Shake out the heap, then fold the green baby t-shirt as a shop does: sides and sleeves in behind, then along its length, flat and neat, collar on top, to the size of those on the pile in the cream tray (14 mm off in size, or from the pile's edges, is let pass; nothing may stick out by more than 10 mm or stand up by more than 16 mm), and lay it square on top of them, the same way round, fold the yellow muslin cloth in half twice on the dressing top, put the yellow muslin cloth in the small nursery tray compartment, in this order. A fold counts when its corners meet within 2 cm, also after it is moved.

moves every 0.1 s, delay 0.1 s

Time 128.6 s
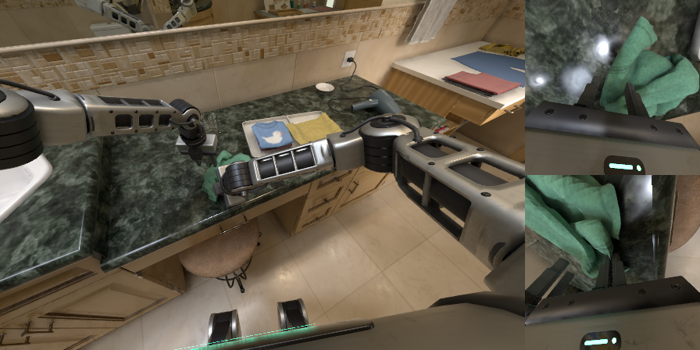C550 R468623335462583541532553421003e556551309 L453615357501599516600500495045e418530293 E492550

L500507500
L501509501
L501511501
L501513501
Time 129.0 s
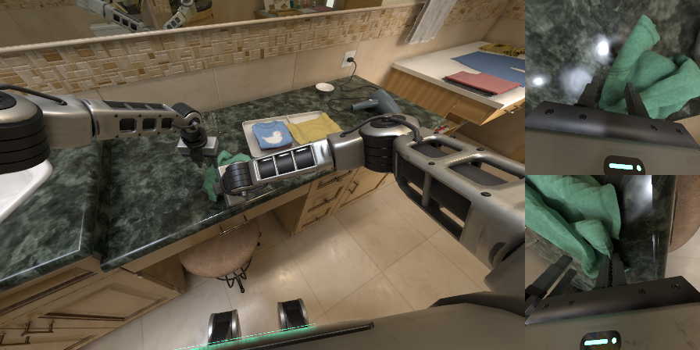C550 R468623335462583541532553421003e556551309 L453619358501599516600500495045e420533293 E492550

L500513501500500500497
L500513501
L501512501
L501511501
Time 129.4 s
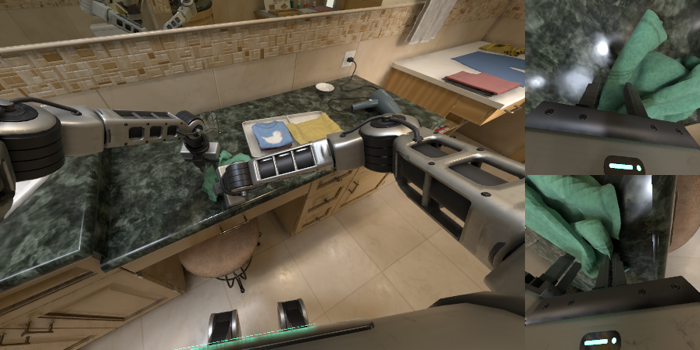C550 R468623335462583541532553421003e556551309 L453625358501599516600500495042e422537293 E492550

L501510500
L500507500
L500504501
L500504500
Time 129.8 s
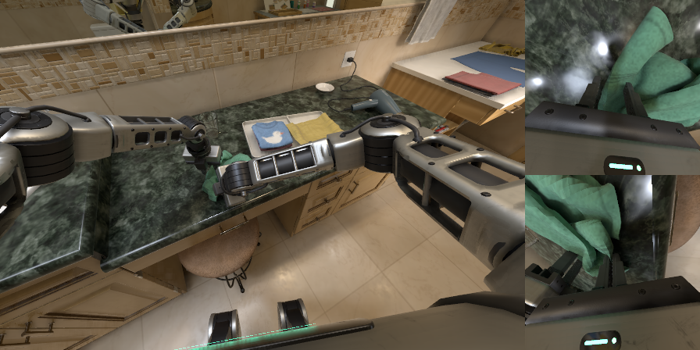C550 R468623335462583541532553421003e556551309 L453627359501599516600500495042e423539294 E492550

hold
L500503499500500501497
hold
hold
